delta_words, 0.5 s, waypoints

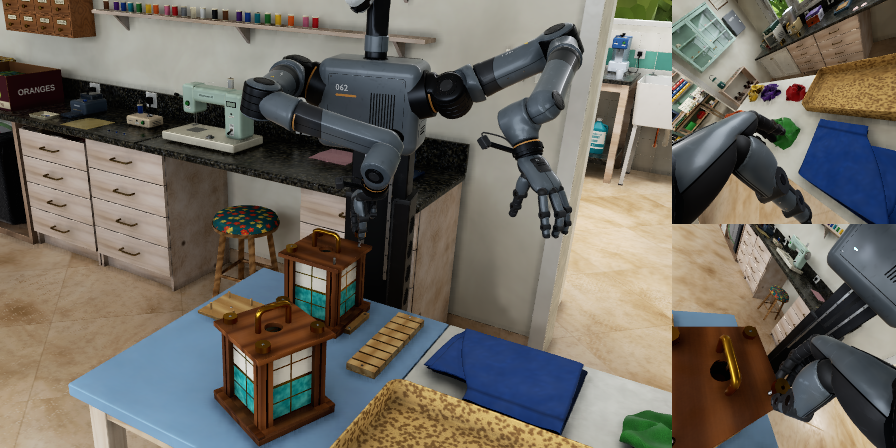R 79 599 1461, -1 100 -3, -13 3 99, 19, tips 16 28 123, 25 63 124, 6 63 124, -14 43 57. L 431 485 1265, 0 100 1, -43 -1 90, 96, tips 17 13 122, 29 -106 123, 6 -107 125, -18 -107 121. Base. Camera 824, 1 37 93, 100 -3 0

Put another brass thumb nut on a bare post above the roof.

R left 1 down 12 tipaway 1 close 15t501514496i499493498m500492497r500500500 L right 0t500500500 B500500500
